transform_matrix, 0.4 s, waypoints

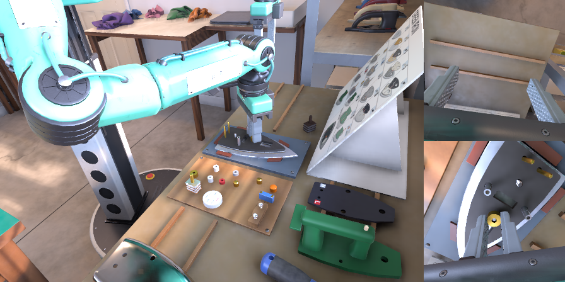R 494 -212 845, 1 0 -100, -39 92 0, 17. L 516 44 987, -1 0 -100, 33 94 0, 91. Base. Camera 527 -794 1254, -20 79 -58, 98 17 -11
right matrix: -0.919 -0.395 0.008 0.494 -0.395 0.919 0.000 -0.212 -0.008 -0.003 -1.000 0.845; gripper: 0.017
left matrix: -0.945 0.328 -0.009 0.516 0.328 0.945 0.003 0.044 0.010 -0.001 -1.000 0.987; gripper: 0.091
base: 0.000 0.000 0.000

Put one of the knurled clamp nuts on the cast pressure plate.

right matrix: -0.848 0.529 0.006 0.492 0.529 0.848 -0.006 -0.212 -0.008 -0.002 -1.000 0.843; gripper: 0.014
left matrix: -0.945 0.328 -0.009 0.516 0.328 0.945 0.003 0.043 0.010 0.000 -1.000 0.987
